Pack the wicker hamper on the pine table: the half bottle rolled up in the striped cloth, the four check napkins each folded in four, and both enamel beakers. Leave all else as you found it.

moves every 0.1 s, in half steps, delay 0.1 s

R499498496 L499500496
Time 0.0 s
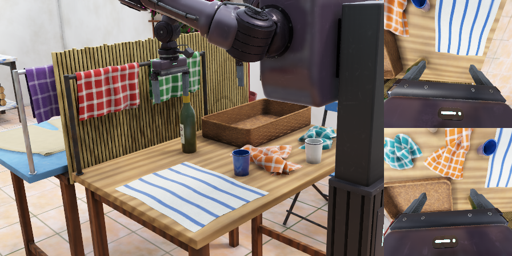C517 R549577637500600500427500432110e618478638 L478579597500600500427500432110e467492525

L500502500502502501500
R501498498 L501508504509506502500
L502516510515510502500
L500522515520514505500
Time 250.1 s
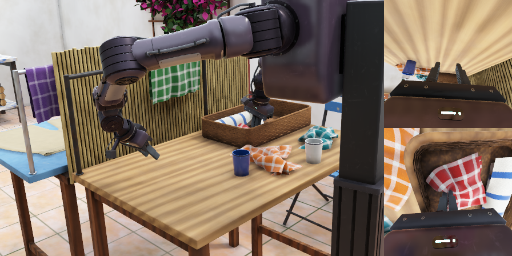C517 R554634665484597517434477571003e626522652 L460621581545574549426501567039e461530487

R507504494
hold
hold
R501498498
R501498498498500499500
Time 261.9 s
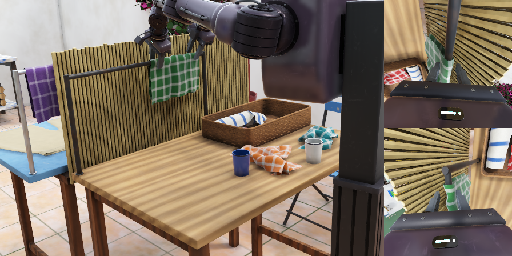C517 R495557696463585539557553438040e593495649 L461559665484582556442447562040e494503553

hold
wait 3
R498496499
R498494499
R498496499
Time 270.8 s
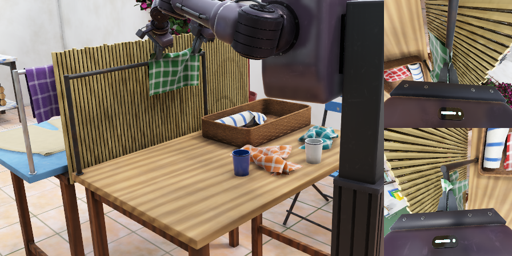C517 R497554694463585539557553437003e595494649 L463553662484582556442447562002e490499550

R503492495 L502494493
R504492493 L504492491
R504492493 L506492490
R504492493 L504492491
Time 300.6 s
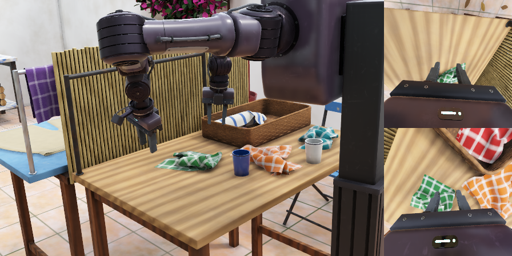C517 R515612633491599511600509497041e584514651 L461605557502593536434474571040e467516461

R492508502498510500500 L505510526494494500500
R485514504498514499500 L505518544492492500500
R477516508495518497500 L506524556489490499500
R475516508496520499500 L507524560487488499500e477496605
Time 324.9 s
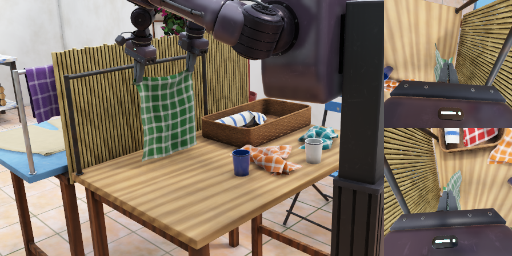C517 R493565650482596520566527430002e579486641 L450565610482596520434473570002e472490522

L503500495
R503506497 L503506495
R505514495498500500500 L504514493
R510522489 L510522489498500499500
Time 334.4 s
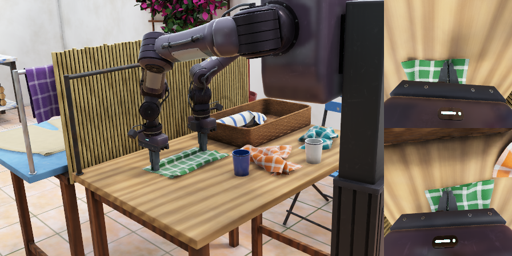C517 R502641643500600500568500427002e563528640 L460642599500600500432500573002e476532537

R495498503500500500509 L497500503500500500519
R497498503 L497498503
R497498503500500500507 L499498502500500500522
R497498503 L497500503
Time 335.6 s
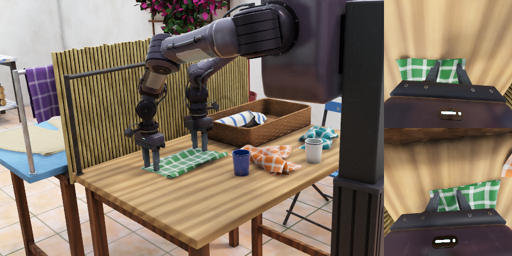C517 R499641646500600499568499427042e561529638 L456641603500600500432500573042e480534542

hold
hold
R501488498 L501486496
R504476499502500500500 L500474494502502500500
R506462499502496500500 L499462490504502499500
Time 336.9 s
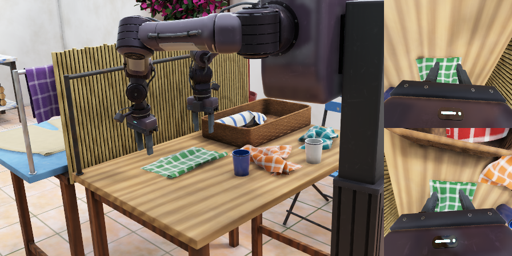C517 R504621643500600501585500448053e569514644 L453621594503599512433493573042e465520519

R511478493500488500500e504486501 L496478485
R505488497500494500500 L500488492502500500500
R502496500500498500503
hold
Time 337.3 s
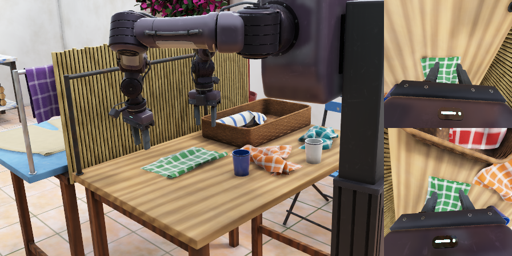C517 R506616642500600501590500457053e571509645 L452616591504599516433491573042e462517512

hold
hold
hold
hold
R499500494500494500500
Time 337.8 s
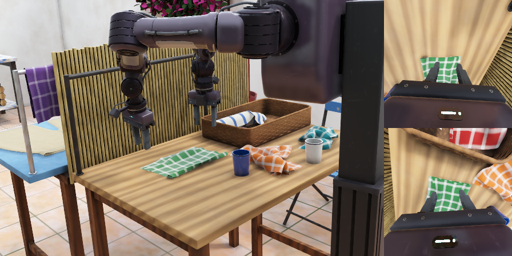C517 R506616642500600501590500457056e571509645 L452616591504599516433491573042e462517512

R495504489500486500500
R490508484500476500500
R484510479500470500503
R481510476500468500500
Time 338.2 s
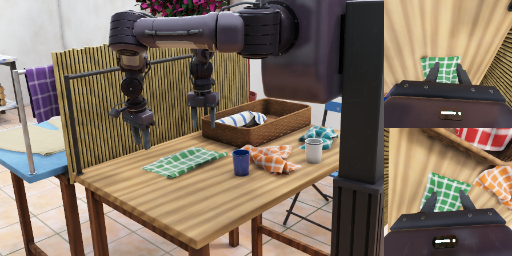C517 R503618640500600501595500470056e569509643 L452616591504599516433491573042e462517512

R481512476500466500505
R481512476500466500500
R481512476498466500507
R481512476498466500500e475522484
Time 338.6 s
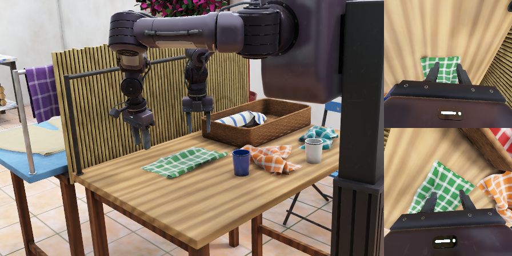C517 R499620634500600500600500496056e563510640 L452616591504599516433491573042e462517512

R482510478500466500509e478528485
R483510475500466500500
R483512475500466500500
R481512476500466502500
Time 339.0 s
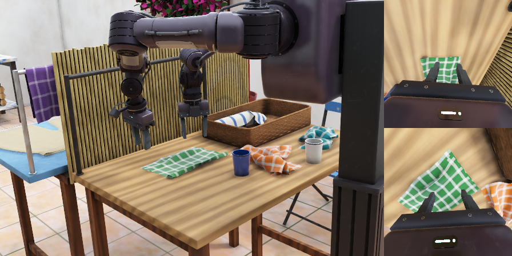C517 R494623629501600500597499522065e558513637 L452616591504599516433491573042e462517512

R481512476500466502503
R483512475500466500500e476520477
R482514478500468500500e476524479 L502498500e501500510
R484520477500468500500e475524475 Le501498510
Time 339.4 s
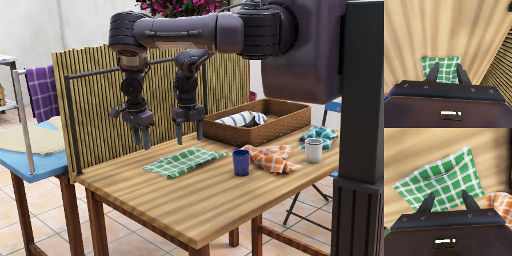C517 R490627624501600500588500547068e553515632 L452616590504599516432491573042e462517512

R486528479500470500500e475530474
R489540480500472500500e478542473
R490546484500476502503e481544474
R495540487500482502500e486542479
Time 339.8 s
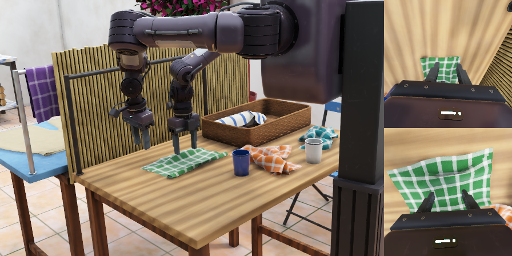C517 R486634620501600500575499566068e548522627 L452616591504599516432491573042e462516512

R498530492500488500500e491540482
R501514496500494500500
R504502499500498502503
R502498500
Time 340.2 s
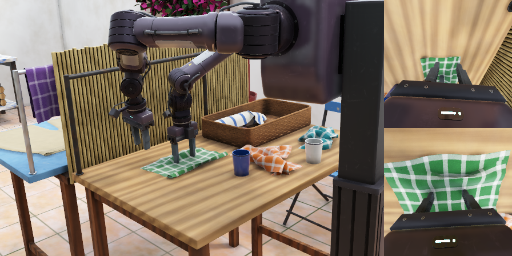C517 R485640618501600500569499572071e547529624 L452616591504599516433491573042e462517512

hold
R504498499
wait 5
R504500501
R505500503
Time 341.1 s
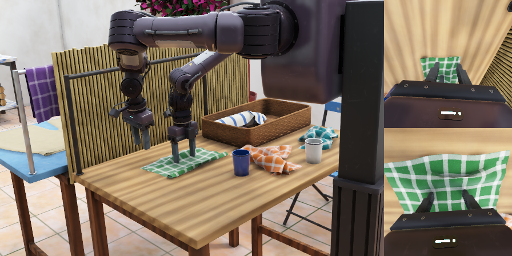C517 R485640618500600500570500572071e547528625 L452616591504599516433491573042e462517512

hold
hold
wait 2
R504502499
R504506499
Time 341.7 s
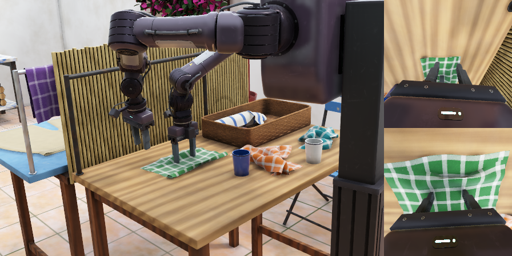C517 R485640619500600500570500572071e547528625 L452616591504599516433491573042e462517512

R504506499
R502504500
R502504500
R504504499500500500490
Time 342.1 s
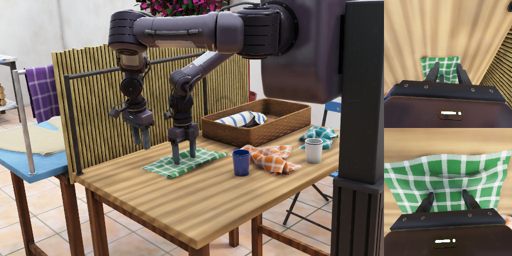C517 R485642619500600500570500572071e547529624 L452616591504599516433491573042e462517512

R504506499500500500490
R504506499500500500490
hold
hold
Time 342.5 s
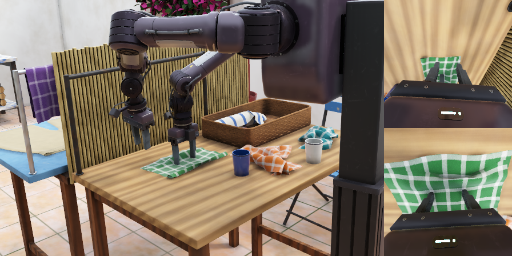C517 R485642619500600500570500572071e547530624 L452616591504599516433491573042e462517512

hold
hold
R504504501500500498503
R504504501500500498495
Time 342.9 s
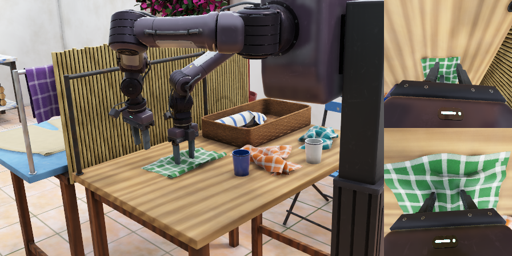C517 R485642618500600500570500572062e547530624 L452616590504599516433491573042e462517512

R504506499500500500490
R504506499500500500490
hold
R506504500500500500503
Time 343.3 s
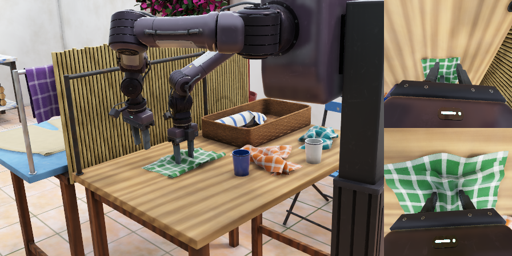C517 R485642618500600500570500572055e547530624 L452616591504599516433491573042e462517512

R506506500
R506506500500500500493
hold
R504504499500500500492
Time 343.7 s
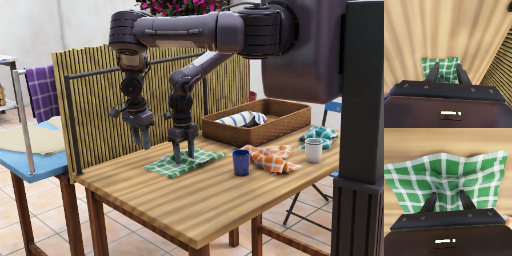C517 R485642618500600500570500572057e547530624 L452616590504599516433491573042e462517512

R506504499500500500504
hold
R504506501
R504506501500500500495
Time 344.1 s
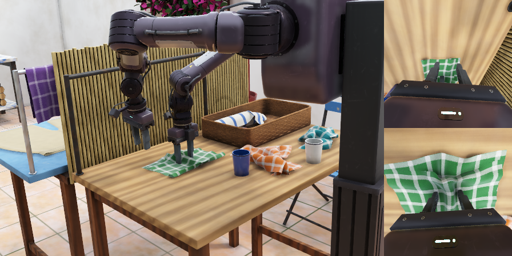C517 R485642618500600500570500572050e547530624 L452616591504599516433491573042e462517512

hold
hold
hold
R506504499
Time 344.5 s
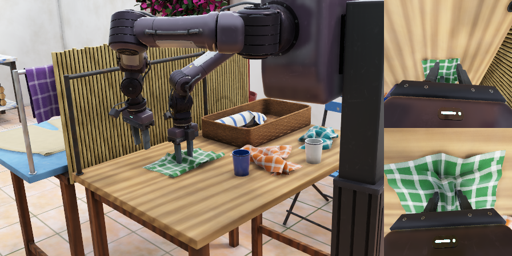C517 R485642619500600500570500572045e547530624 L452616590504599516432491573042e462517512

hold
R504504499500500498493
hold
R506506500
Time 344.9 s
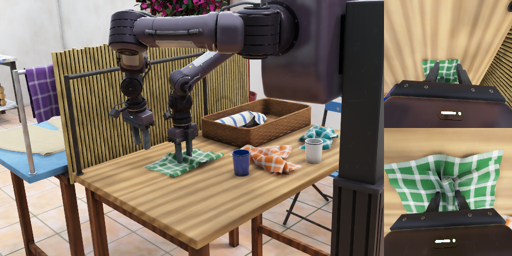C517 R485642618501600500570500572038e547530624 L452616591504599516433491573042e462517512

hold
R506504500500498500494
hold
R504506501
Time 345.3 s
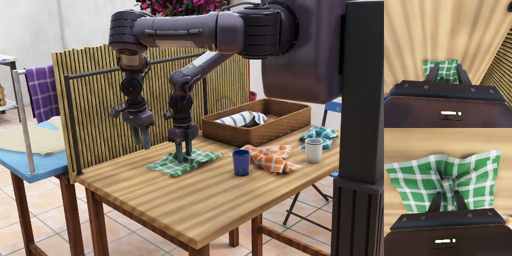C517 R485642618500600500569500572033e547530624 L452616591504599516432491573042e462517512

hold
R506506499500500500493
hold
hold
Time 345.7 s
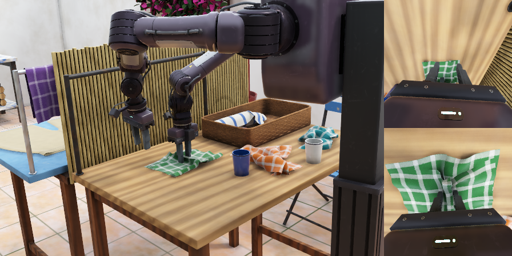C517 R485642618500600500569500572027e547530624 L452616591504599516432491573042e462517512

hold
R506504500500500500493
hold
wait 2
R504506501500500500494
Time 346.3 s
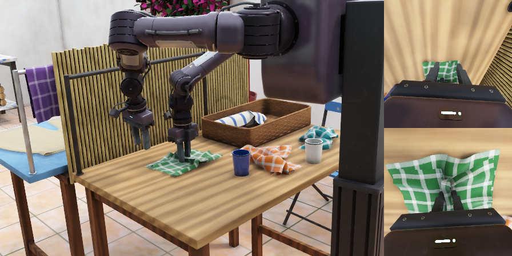C517 R485642618500600500569500572020e547530624 L452616591504599516433491573042e462517512

hold
R506504500
hold
R504506501500500498494
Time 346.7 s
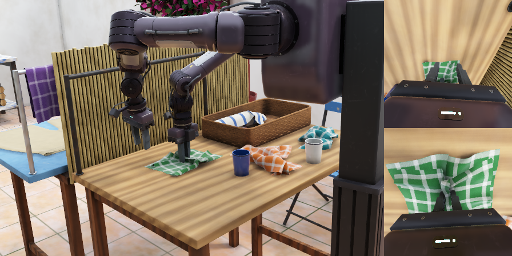C517 R485642618500600500569500572015e547530624 L452616590504599516432491573042e462517512

hold
hold
R506504500
R506504500500500500494
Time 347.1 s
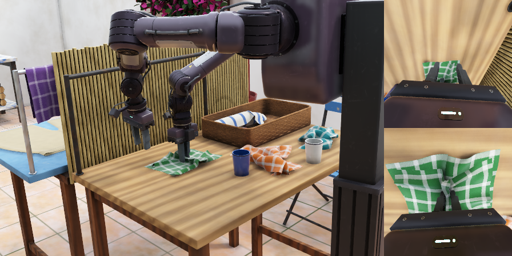C517 R485642618501600500569500572013e547530624 L452616590504599516432491573042e462517512

R504506501
R504506501502500500494
R506506500502500500494
hold
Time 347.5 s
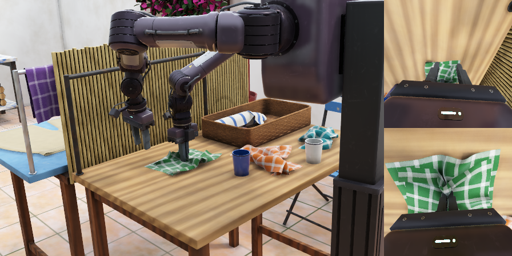C517 R485642618501600500569500572004e547530624 L452616591504599516433491573042e462517512

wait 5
R506498500
R506488500
R502474501
R504464499
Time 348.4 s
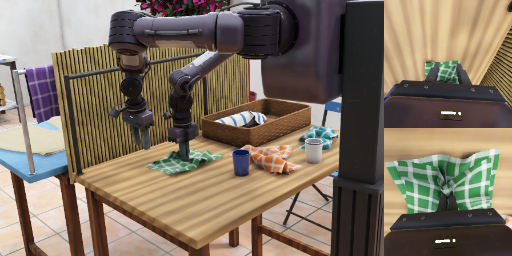C517 R485641618501600500569499572003e547529624 L452616591504599516433491573042e462517512

R506460499
R504458499
R504460499500502500500
R502460500
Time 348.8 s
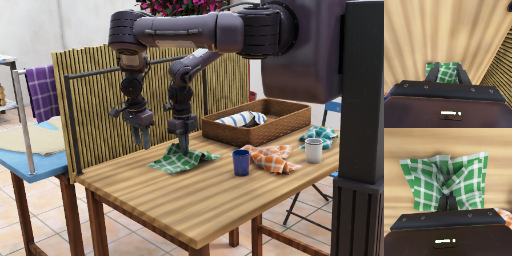C517 R485632618501600500569499572003e548524627 L452616591504599516433491573042e462516512

R502460500
R504460501
R504460501
R504460499
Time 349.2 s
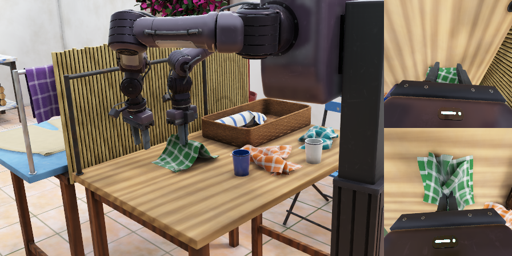C517 R485624619500600500570500572003e550518629 L452616591504599516433491573042e462517512

R502460500
R504460499
R504460499
R504462499
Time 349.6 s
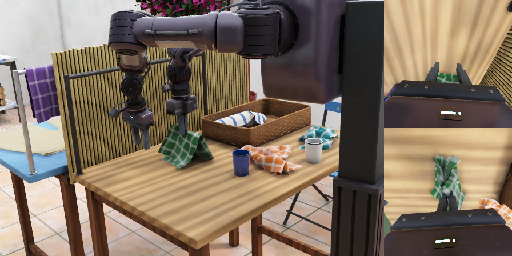C517 R485615619500600500570500571003e552513630 L452616591504599516433491573042e462517512

R502460500
R504462499
R504470499
R504480499
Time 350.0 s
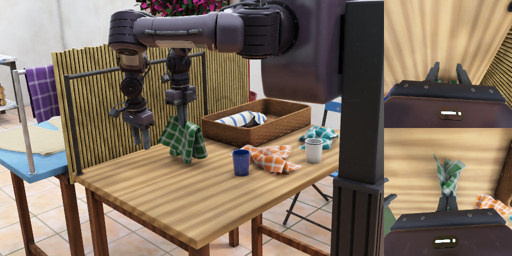C517 R485606618500600500570500572003e553508631 L452616591504599516433491573042e462517512

hold
R502496501
hold
hold
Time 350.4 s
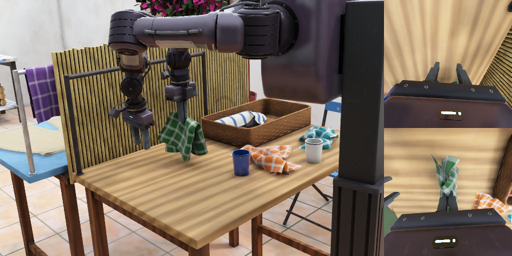C517 R485604618501600500570500572003e553507631 L452616591504599516433491573042e462517512

hold
hold
hold
hold
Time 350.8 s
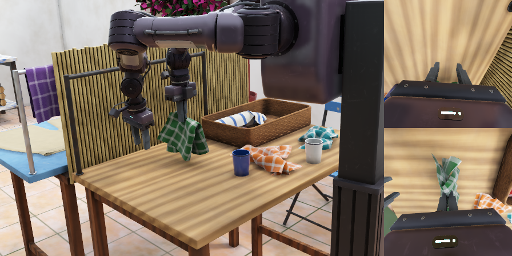C517 R485604619501600500570500572003e553507631 L452616591504599516433491573042e462517512

hold
hold
hold
hold
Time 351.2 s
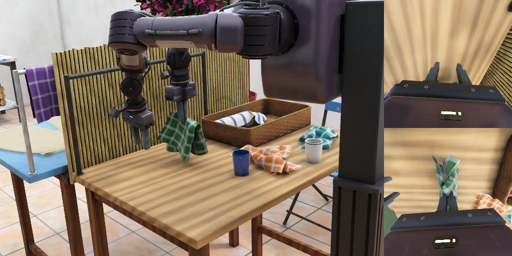C517 R485604619501600500570499572003e553507631 L452616591504599516433491573042e462517512

hold
hold
hold
hold
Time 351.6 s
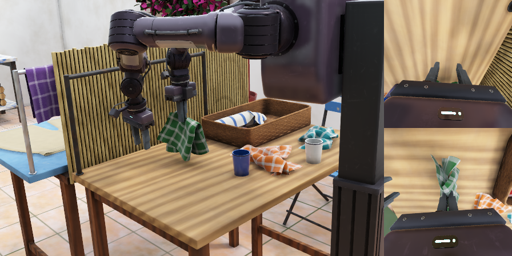C517 R485604619501600500570500572003e553507631 L452616591504599516433491573042e462517512

hold
R507488504500504502500
R511476510501510506500e513484509
R515460519504514507500
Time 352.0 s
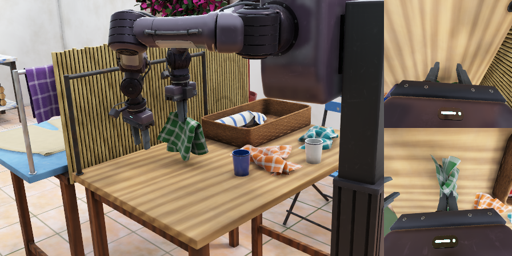C517 R485603619500600500571500571003e554507632 L452616591504599516432491573042e462517512

R521448526506518507500
R522444527506520507500
R522446529504522507500
R523448531504522509500
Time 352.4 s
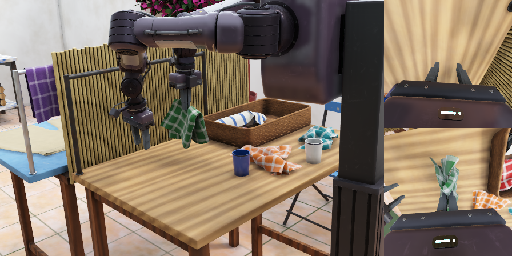C517 R489593624495600505579501561003e561500637 L452616591504599516433491573042e462517512

R525452533506522507500e535472514
R530462536504522507500e535466509
R533472539502522508500e541476514
R538480544501524506500
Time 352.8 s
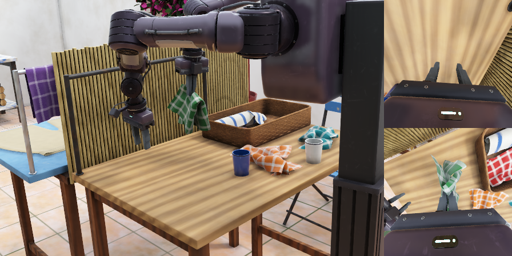C517 R494583632490599509588505546003e571494641 L452616591504599516433491573042e462517512

R541488547500524506500
R542492549500524506500
R542494551500524506500
R544494551500524506500
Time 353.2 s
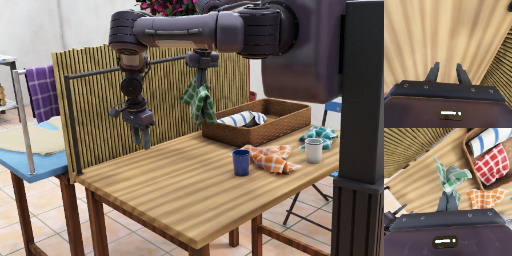C517 R502580642486598512595510529003e583493646 L452616591504599516433491573042e462517512

R544494549500524506500
R544496549500524506500
R542496549502524508500
R542494549500524508500e545506507
